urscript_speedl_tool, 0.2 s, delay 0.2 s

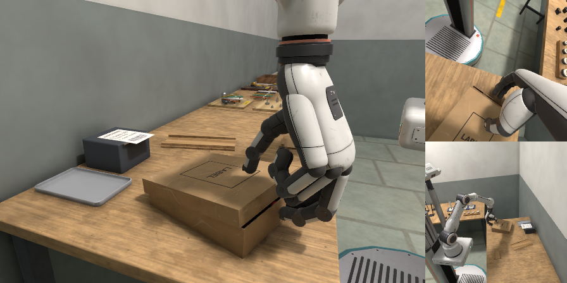R 96 205 386, -43 83 35, 64 55 -53, 68, tips 21 22 177, 34 111 178, 9 111 178, -14 57 94, -30 56 84. Base. Camera 283, 0 33 95, 100 -1 0

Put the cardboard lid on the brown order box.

speedl(in_tool([-0.002, -0.006, 0.013, 0.03, -0.01, 0.00]), a=5)
rq_move(128)
set_thumb([0.000, 0.000, 0.000])
set_index([0.000, 0.000, 0.000])
set_middle([0.000, 0.000, 0.000])
set_ring([0.000, 0.000, 0.000])
set_little([0.000, 0.000, 0.000])
set_base([0.000, 0.000, 0.00])
